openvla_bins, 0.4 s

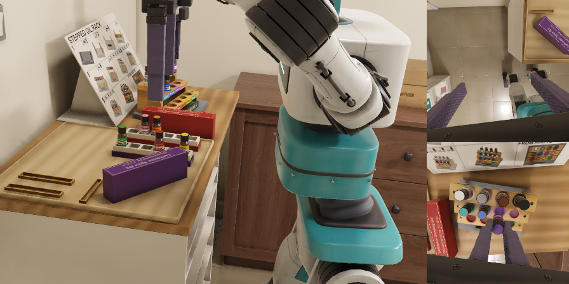R -130 -277 1690, -5 91 41, 36 -36 86, 21. L -85 -104 863, -6 91 41, 4 -41 91, 128. Base. Camera 631, 6 -91 -41

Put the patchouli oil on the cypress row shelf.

125 150 142 128 128 128 16 128 128 128 128 128 128 255 128 128 128
